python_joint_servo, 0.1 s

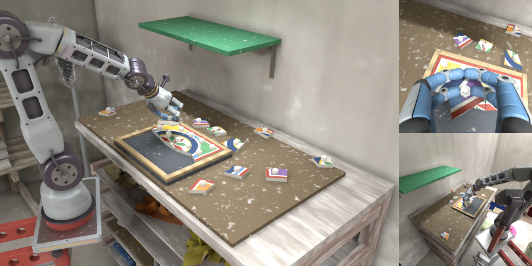R joints -15 -15 136 27 23 40, 716 153 127, 54 33 -78, 65 -75 13, 0, tips 18 -9 130, 18 4 130, -18 16 130, -18 -17 131. Torso joints 255. Base. Camera 493 -1087 712, 22 86 -47, 97 -25 0
arm.servo_j([-0.263, -0.256, 2.381, 0.474, 0.396, 0.700])
arm.gripper.move(0.000)
arm.move_thumb(0.018, -0.009, 0.130)
arm.move_index(0.018, 0.004, 0.130)
arm.move_middle(-0.018, 0.016, 0.130)
arm.move_ring(-0.018, -0.017, 0.131)
torso.move(0.255)
base.move(0.000, 0.000, 0.000)

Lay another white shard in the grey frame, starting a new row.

arm.servo_j([-0.172, -0.240, 2.369, 0.760, 0.547, 0.226])
arm.move_thumb(0.018, -0.007, 0.129)
arm.move_index(0.018, 0.002, 0.129)
arm.move_middle(-0.018, 0.013, 0.129)
arm.move_ring(-0.018, -0.014, 0.129)
